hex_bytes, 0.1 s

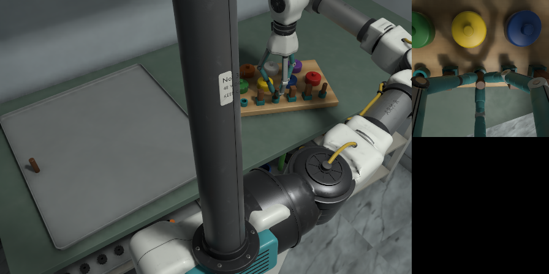R 212 771 891, 4 100 -3, 93 -5 -37, 10, tips 0 -11 199, 10 6 199, -11 6 199. Base. Camera 836, 0 74 67, 100 0 0

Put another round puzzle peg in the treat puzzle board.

800800800800800800ED98007F08018148168017EA815802800800800
